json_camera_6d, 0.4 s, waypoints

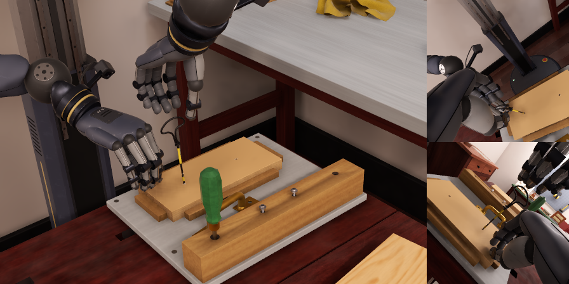R -100 55 1057, 38 88 28, 75 -12 -65, 1, tips 15 40 124, 21 56 125, 4 56 125, -12 57 121, -28 58 110. L -47 -53 991, 6 86 51, 63 36 -69, 29, tips 15 -25 124, 21 -69 125, 4 -69 126, -13 -70 122, -27 -71 109. Base. Camera 617, -6 -86 -51
{"right": {"position": [-0.100, 0.055, 1.057], "rotation": [0.541, -0.460, 0.704, 0.749, -0.116, -0.652], "gripper": 0.001, "thumb": [0.015, 0.040, 0.124], "index": [0.021, 0.056, 0.125], "middle": [0.004, 0.056, 0.125], "ring": [-0.012, 0.057, 0.121], "little": [-0.028, 0.058, 0.110]}, "left": {"position": [-0.047, -0.053, 0.991], "rotation": [0.775, -0.361, 0.519, 0.629, 0.363, -0.688], "gripper": 0.029, "thumb": [0.015, -0.025, 0.124], "index": [0.021, -0.069, 0.125], "middle": [0.004, -0.069, 0.126], "ring": [-0.013, -0.070, 0.122], "little": [-0.027, -0.071, 0.109]}, "base": [0.000, 0.000, 0.000]}

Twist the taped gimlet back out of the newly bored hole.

{"right": {"position": [-0.101, 0.062, 1.061], "rotation": [0.543, -0.458, 0.704, 0.752, -0.109, -0.651], "gripper": 0.014, "thumb": [0.015, 0.026, 0.127], "index": [0.021, 0.056, 0.125], "middle": [0.004, 0.056, 0.125], "ring": [-0.012, 0.057, 0.121], "little": [-0.028, 0.058, 0.110]}, "left": {"position": [-0.049, -0.039, 1.001], "rotation": [0.883, -0.336, 0.328, 0.453, 0.429, -0.781], "gripper": 0.022, "thumb": [0.015, -0.031, 0.124], "index": [0.021, -0.064, 0.125], "middle": [0.004, -0.063, 0.126], "ring": [-0.013, -0.065, 0.122], "little": [-0.027, -0.066, 0.109]}, "base": [0.000, 0.000, 0.000]}
